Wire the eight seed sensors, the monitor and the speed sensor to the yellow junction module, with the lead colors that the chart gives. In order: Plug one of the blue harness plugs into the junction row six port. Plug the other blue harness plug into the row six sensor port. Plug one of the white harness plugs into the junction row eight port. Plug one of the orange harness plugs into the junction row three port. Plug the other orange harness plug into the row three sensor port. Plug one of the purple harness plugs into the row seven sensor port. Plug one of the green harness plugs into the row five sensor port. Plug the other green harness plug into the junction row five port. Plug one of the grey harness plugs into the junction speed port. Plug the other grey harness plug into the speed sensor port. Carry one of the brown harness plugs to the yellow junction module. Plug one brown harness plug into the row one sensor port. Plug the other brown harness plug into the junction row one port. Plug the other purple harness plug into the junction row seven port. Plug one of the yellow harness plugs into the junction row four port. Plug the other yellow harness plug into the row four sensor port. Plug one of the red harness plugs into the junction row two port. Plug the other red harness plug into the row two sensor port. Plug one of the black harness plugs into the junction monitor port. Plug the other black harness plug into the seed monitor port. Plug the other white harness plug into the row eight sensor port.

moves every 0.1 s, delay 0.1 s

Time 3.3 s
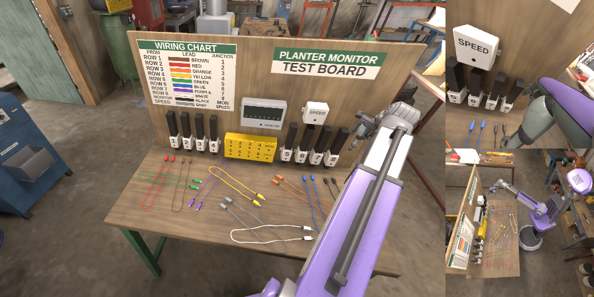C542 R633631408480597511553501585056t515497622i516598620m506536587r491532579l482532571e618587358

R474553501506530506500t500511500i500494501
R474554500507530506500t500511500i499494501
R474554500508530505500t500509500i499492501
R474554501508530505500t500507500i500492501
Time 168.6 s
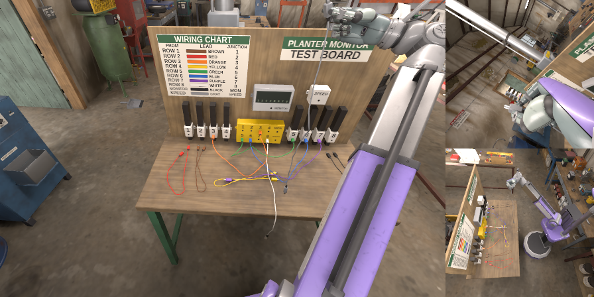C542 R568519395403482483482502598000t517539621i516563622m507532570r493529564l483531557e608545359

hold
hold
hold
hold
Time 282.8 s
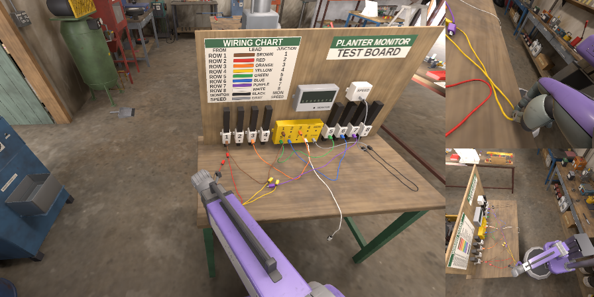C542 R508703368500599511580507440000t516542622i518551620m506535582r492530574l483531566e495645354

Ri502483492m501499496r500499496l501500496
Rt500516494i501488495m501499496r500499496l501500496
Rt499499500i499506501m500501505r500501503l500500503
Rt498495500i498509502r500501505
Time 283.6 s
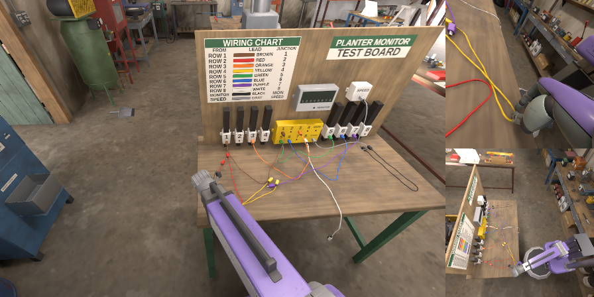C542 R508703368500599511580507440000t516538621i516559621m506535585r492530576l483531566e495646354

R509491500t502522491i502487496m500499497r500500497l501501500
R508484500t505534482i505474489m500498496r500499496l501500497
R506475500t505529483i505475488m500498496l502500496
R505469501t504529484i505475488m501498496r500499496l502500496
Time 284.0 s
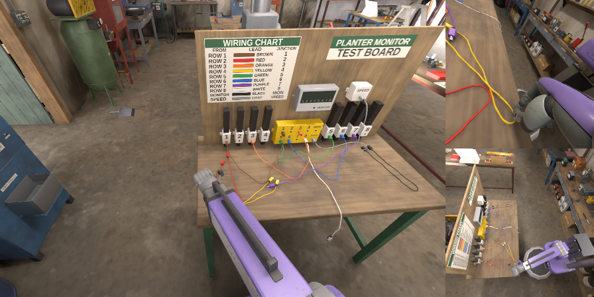C542 R511700368500599511580507441000t516545619i517554620m506536585r491531575l482531567e497643354

R507473507500495499500t498491503i499505501m500500502r500501503l499501504
R511483515501489499500m500500502r500501503l499501504
R518486529502479498500t498491502
R524482542504470498500i500503501m500500501r500501502l500501502
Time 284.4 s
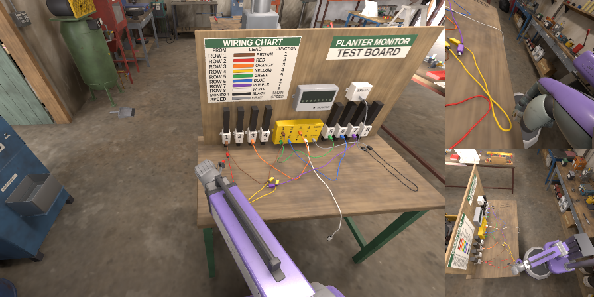C542 R515689372499599512586507450000t515539621i516558621m506536586r491531576l482532567e500633355

R529479549505464498500l500500502
R530478550506463498500l500500502
R530478550506463498500t501500501i500499500
R530477551507462499500l500500502
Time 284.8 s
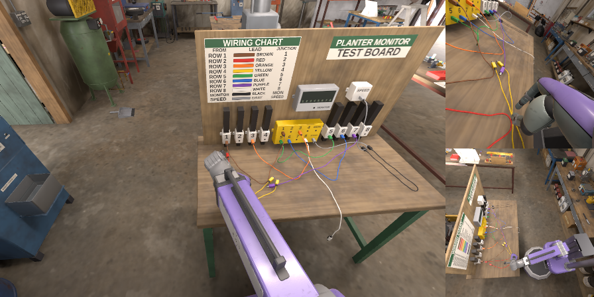C542 R526681393494599516600506498000t515536622i517560622m506536587r491532578l482532569e511627358

R531478550507462500500
R531479548507463501500t500501500
R532484540508463503500
R532491529509464504500
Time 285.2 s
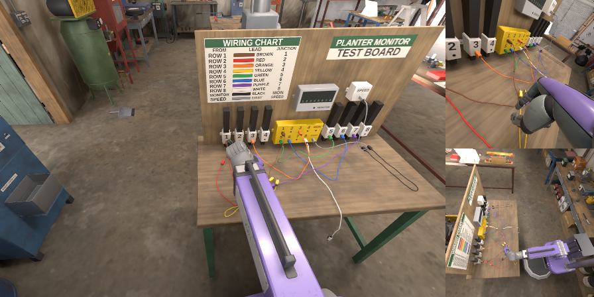C542 R536673411485598517590506544000t515536622i516559622m506536587r491532578l482532570e524622362

R533498517509464506500
R533503509509465508500
R535507503508465509500
R537509500507465510500
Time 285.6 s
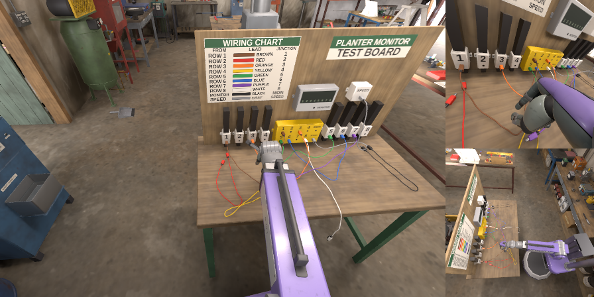C542 R548672419469594515556506583000t515537622i516559622m506536587r491532578l482532571e549623362

R539508497506465511500
R541508493504465512500
R545510489502465512500
R548513485501465512500
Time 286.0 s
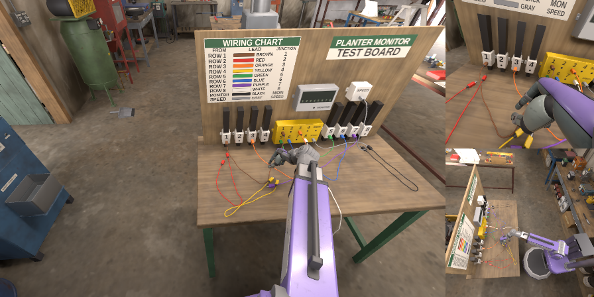C542 R565676417450586498502503600000t515537622i516559622m506536587r491532578l482532571e588632368

R540528486500472509500
R526545490499482506500
R512544494499491503500
R505529497
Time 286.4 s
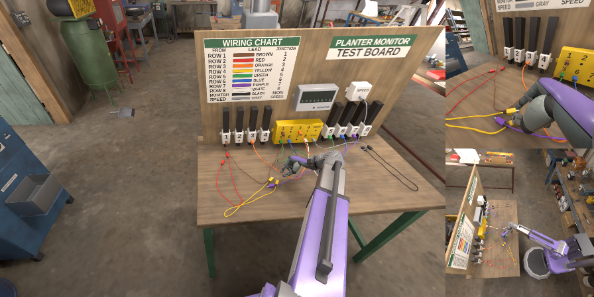C542 R578687412444581481469501595000t515537622i516559622m506536587r491532578l482532571e605644374

R501512499
R499504500
hold
hold
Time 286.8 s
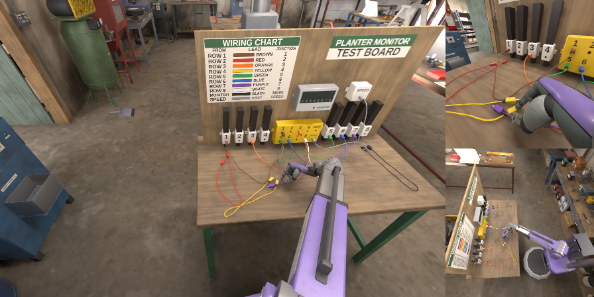C542 R580695411444580479466501594000t515537622i516559622m506536587r491532578l482532571e607651375

hold
hold
hold
R499498499
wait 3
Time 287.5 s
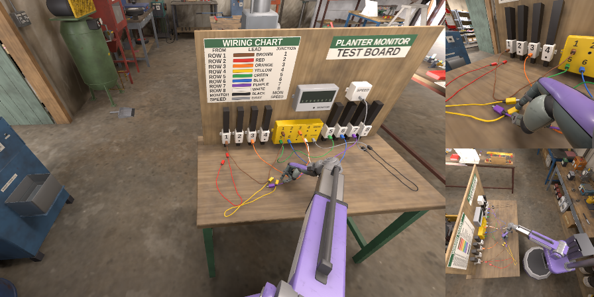C542 R579695411444580479466502594000t515537622i516559622m506536587r491532578l482532571e607650375

R489502496500506500500
R478504492500511500500
R471505490500514500500
R474506491500513500500t500498500i500501500
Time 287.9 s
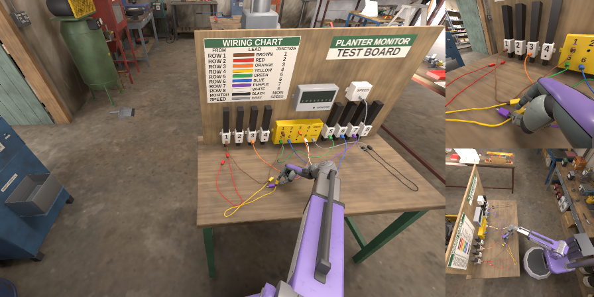C542 R573696409442580484476502597000t515537622i516559622m506536587r491532578l482532571e602651371

R483506494500508500500t500495500i499505501
R494504497t500492500i499508501
R499503500t500493500i499507501
R500503500t500495500
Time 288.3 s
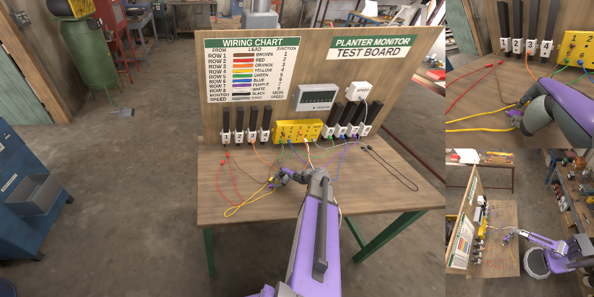C542 R568698408441580490486502599006t515530622i516566623m506537587r491532578l482532571e593653364

R500502500
R500503499
R499505499
R499507499
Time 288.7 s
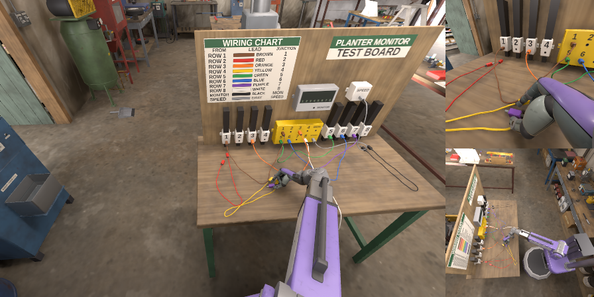C542 R567700408441580490486502599009t515528622i515567623m506537587r491532578l482532571e593654364

R499507499
R499507500t500503500i500497500
R499505500t500506500i501494499
R499503500t500506500
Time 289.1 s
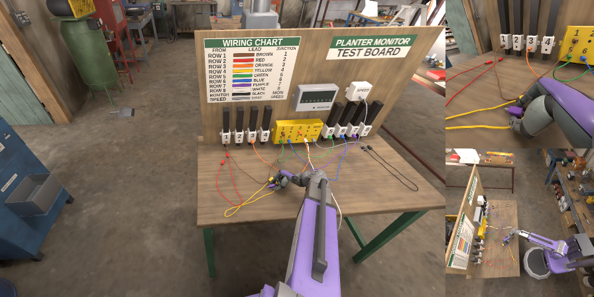C542 R567703408441580490485502599007t515529622i515566623m506537587r491532578l482532571e593656364

Rt499506500
Rt499505499i499502500
Rt499503499
Rt500507497i500499500r500499499l501500500
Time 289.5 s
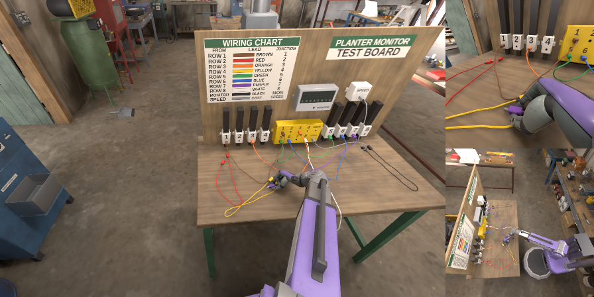C542 R567703408441580490485502599001t516534622i516563622m506537587r491532578l482532571e593657365

Rt501520492i502484496m500498496r500499496l501500497
Rt503531484i505471489l502499496
Rt504532482i506467486m500498496r500499496
Rm501498496r500499496l502499496
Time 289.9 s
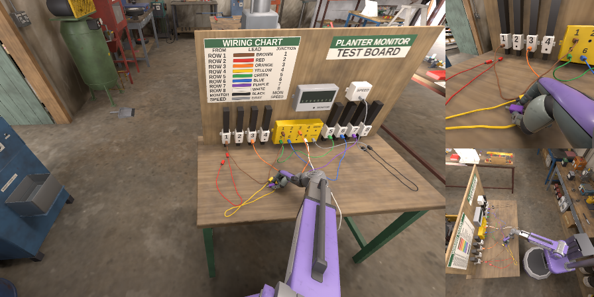C542 R567703408441580490486502599000t516539621i516562622m506535583r491531576l483531567e593657364

Rt504531482m501498496r500499496l501499496
Ri506467486m501499496r500499496l501499496
Ri506466485m500499496r500499496l501500496
Rt504532481m500499496r500499496l501500497
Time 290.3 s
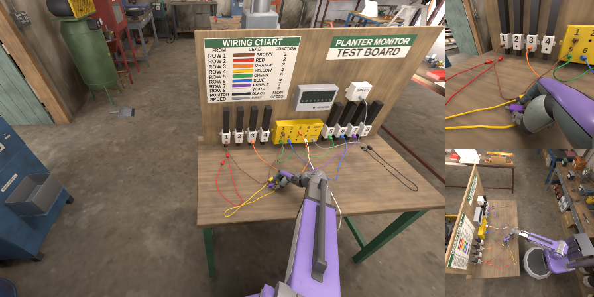C542 R567703408441580490485502599000t516539621i516562622m507533579r492530572l483530562e593657364

Rm500499496r500499496l501500497
R500498499m500499496r500499496l500500498
R500492499500501500500m500499496r500500496l500500498
R502480502501504500500t504527485i506471488m500499496r500500496
R506460508501514500500t502520491i503479494m500500496r500500496l500501498
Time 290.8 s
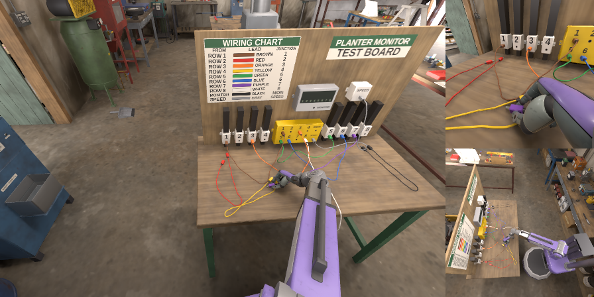C542 R567702408441580490486502599000t516539621i516563622m507532574r492528567l483530558e592656364

R510445515502524500500t501514494i502485496r500500496
R514441521503532500500t502517493i503482495m500501498
R520448526503535499500t503523490i504476492
R530462533503536499500t504526487i505473490l501500501
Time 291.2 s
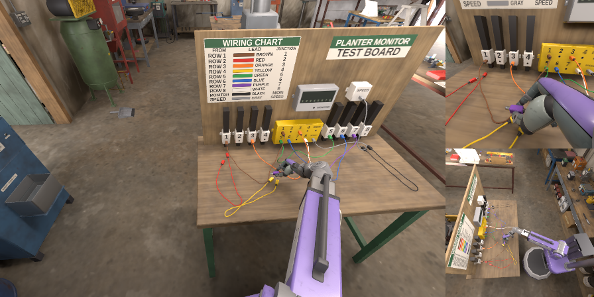C542 R572680416442580514522499598000t515539621i516563622m507532570r492529564l483531556e586636359

R538477539503535499500t504530485i506469488
R544489543502532498500t505533482i507466486
R546495544502530498500t505534480i507464484
R547498545502530498500
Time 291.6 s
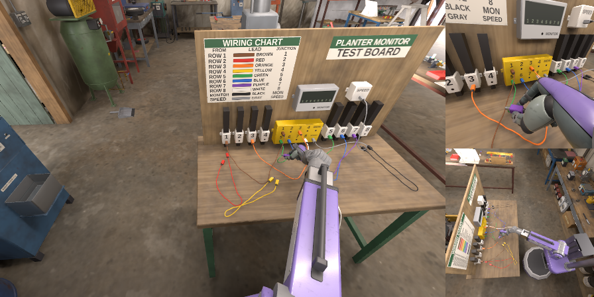C542 R586672430454581537560497580000t515540621i516563622m507533570r492529564l483531556e585632365

R546499545502530498500
R546499545501530497500i507463483
R541505544501531497500
R530521543501534497500
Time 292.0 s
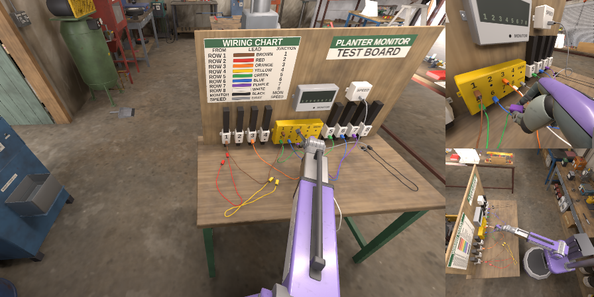C542 R606671449475581553587495549000t515540621i516563622m507533570r492529564l483531556e587632383

R517537541502533496500
R505546541503526496500
R498545537502518497500
R497529525
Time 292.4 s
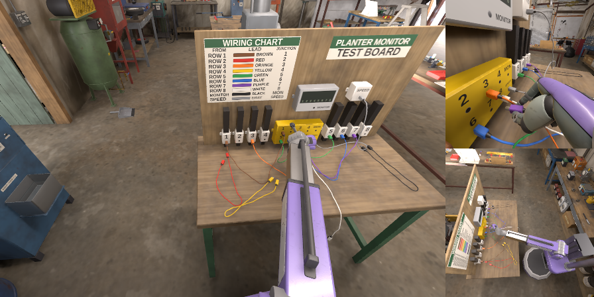C542 R615686469504580560599491506000t515540621i516563622m507533570r492529564l483531556e579649412

R498511514500503499500t505530484i506468487
R500503505t503523489i503476492
Rt502517493i503482495
hold
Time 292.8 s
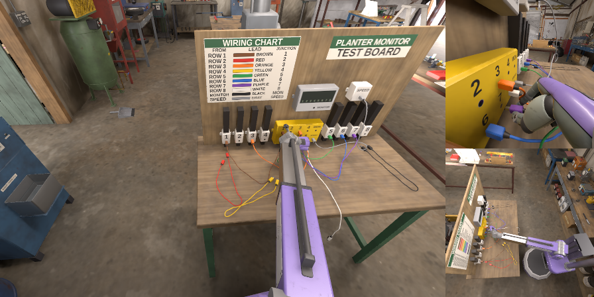C542 R615692475508580560599489501000t515539622i515563622m507533570r492529564l483531556e578652417

hold
R501498501501500501500
R501498503503500501500
R501498503
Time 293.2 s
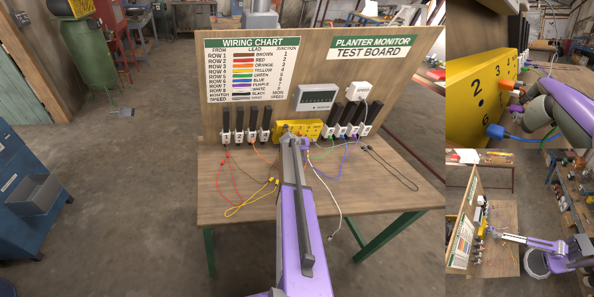C542 R615692475508579560599490501000t515539622i516563622m507533570r492529564l483531556e578652417

R500499503
R500499504
R499499505
R499499505
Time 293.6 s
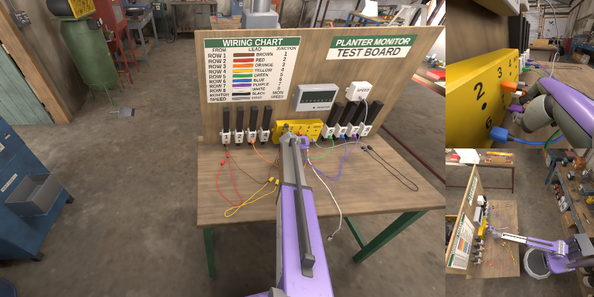C542 R615692477507578562600490501000t515539622i516563622m507533570r492529564l483531556e578652418

R500499505
Rt504521490i503478493
R499500504t505524488i504474491
Rt506528486i505471489
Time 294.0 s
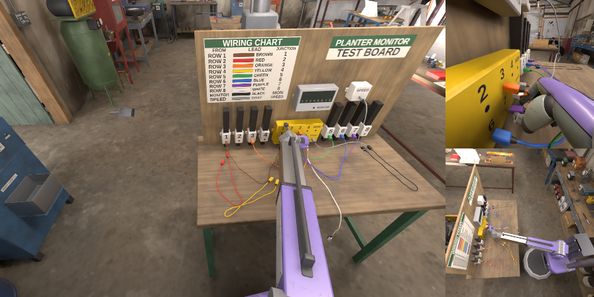C542 R615691478508578562600490500000t512539621i516563622m507533570r492529564l483531556e578652420

Rt507530484i506468487
R499501502t508535479i507463483
R499501499
R500501495
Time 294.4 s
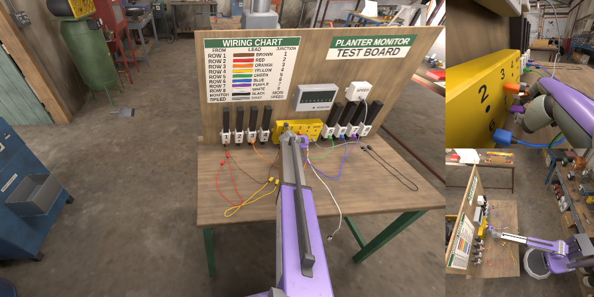C542 R615691478508578562600490500000t511540621i516563622m507533570r492529564l483531556e578652420

R501500492
R501499492t508528485i505471488
Rt507520491i503479493m500499499r500500498l501500500
R500499497t506517493i502483495
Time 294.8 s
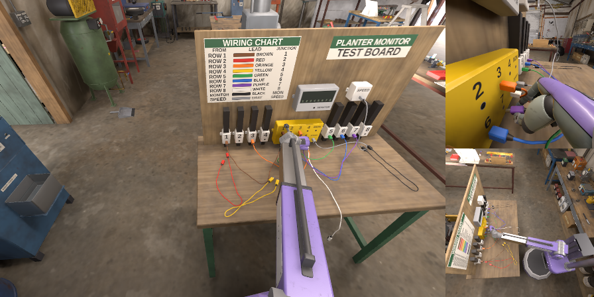C542 R615692476507578562600490501000t511539621i516562622m507533570r492529564l483531556e578652417

Rr500500499
Rl500500501
hold
hold
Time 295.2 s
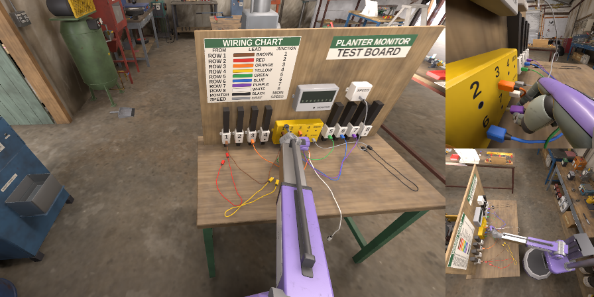C542 R615692475507578562600490501000t512539622i516563622m507532569r492529563l483531555e578652417

R501498501501501500500
R501498502501502501500
R500499503
R500499503500501500500
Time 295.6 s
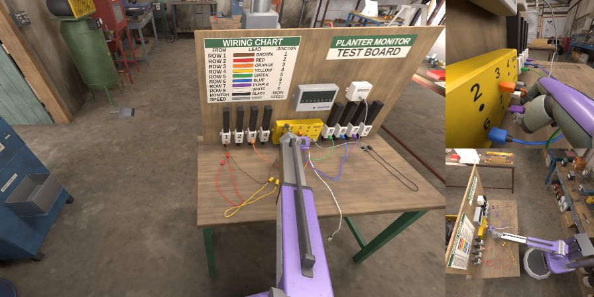C542 R615691476508578563600491499000t512539622i516563622m507532569r492529563l483531556e578652417

R500499504
R499499504
R499499505
R499499505
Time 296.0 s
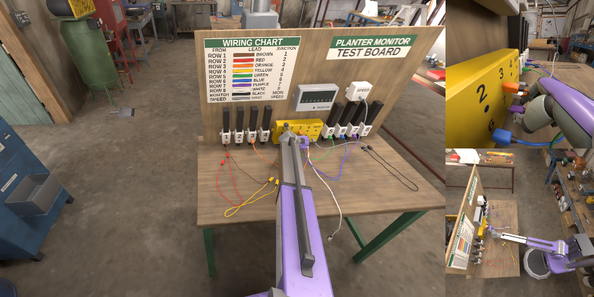C542 R615691478508578562600491498000t512539622i516563622m507532569r492529563l483531556e578652420

R499499505t506521490i504478493l501500501
Rt507524488i504474491
Rt508527486i505471489
Rt509529484i503467486m500501500
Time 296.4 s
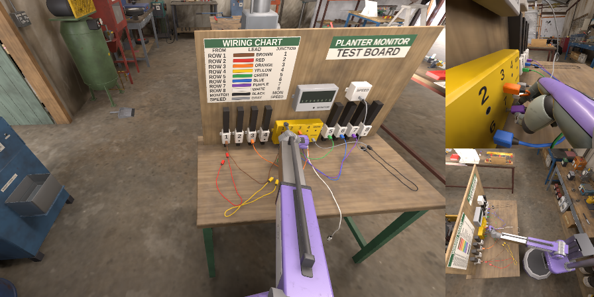C542 R615691479509578562600491498000t510541621i521562623m507532569r492529564l483531556e578652421

Rt510533481i501464483
R499501499
R500501494
R501500492
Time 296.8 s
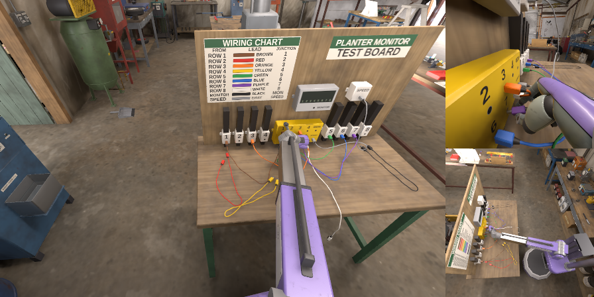C542 R615691478508578563600491498000t506541620i517561622m507533570r492529564l483531556e578652421

R501499491t512527487i503473489m500500499
Rt512519493i502482494m500499499r500500498l500500499
R500499496t512517494i501484495l501500500
Rr499500499
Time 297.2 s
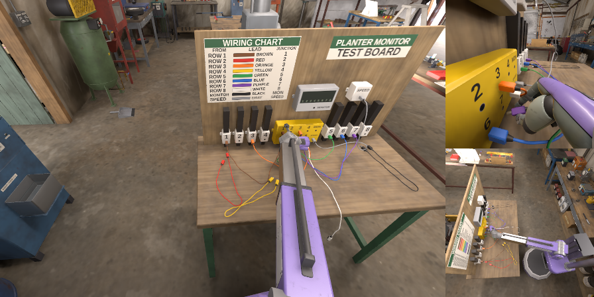C542 R615692476508578563600491498000t506540621i519560622m507532570r492529563l483531555e578652418

Rt510519493l501500501
hold
hold
hold
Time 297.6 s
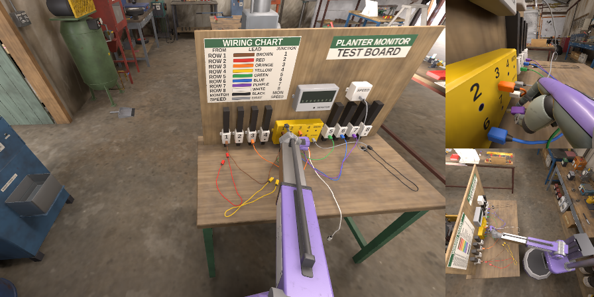C542 R615692475508578562600491498000t509539622i517562622m507532570r492528563l483531555e578652418

R501498499
hold
hold
hold
R500500501501504500500
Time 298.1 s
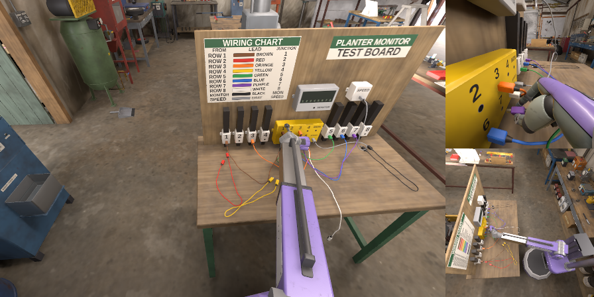C542 R616691475508578562600491498000t509539622i517562622m507532570r492528563l483531556e578652418

R501500503502507500500
R500500504501505500500
R500499504
R499499504500501500500
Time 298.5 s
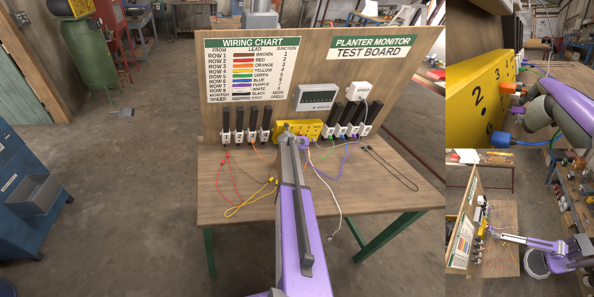C542 R616692477512577563599491492000t509539622i517562622m507532570r492528563l483531556e577653420

R499499504
R499499505
R500499505
Rt509523490i503478493l500500502
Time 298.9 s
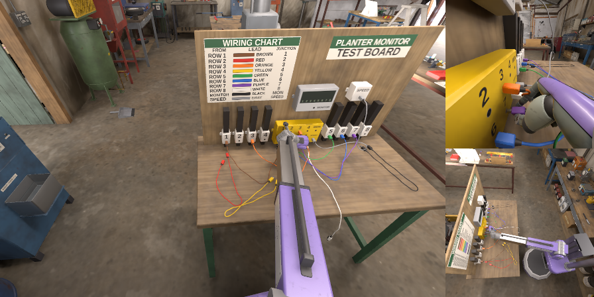C542 R616692479513577563599491491000t507539622i517562622m507532570r492528563l483531556e576653423

Rt511526488i504475491
R499500503t511529486i504471489
Rt512532483i506468486l501500501
Rt513536479i507464483
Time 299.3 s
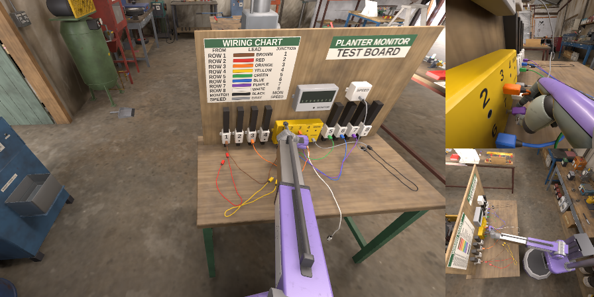C542 R616691479513577563599491491000t506540621i516561622m507532569r492529564l482531556e577653423

R499500499t514536479
R499500495
R500500492i506464482
R501499492t513530485i504471488l501500500
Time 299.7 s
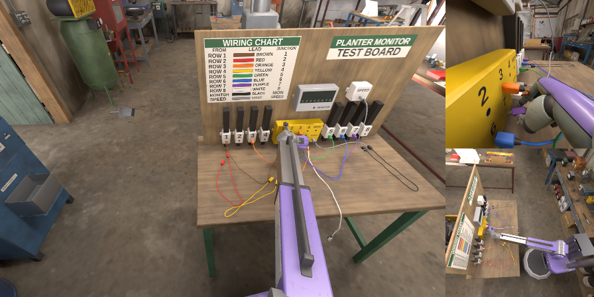C542 R616692478513577563599491491000t505540621i517560622m507532569r492529564l483531556e576653422

Rt512522491i502480493r500500498l501500499
Rt512520493i501484495l501500500
Ri502483495
Rr500500499
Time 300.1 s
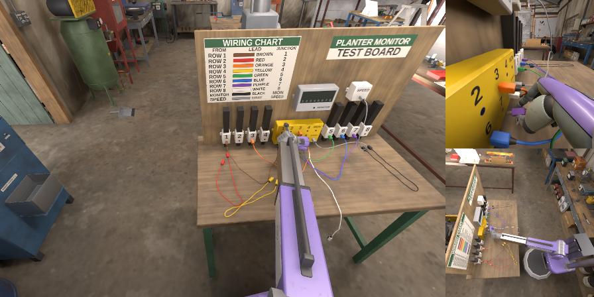C542 R616692476513577563599491491000t505538622i516559622m507532569r492528563l483531555e577653420

hold
hold
R500493494
R501486487500498500500
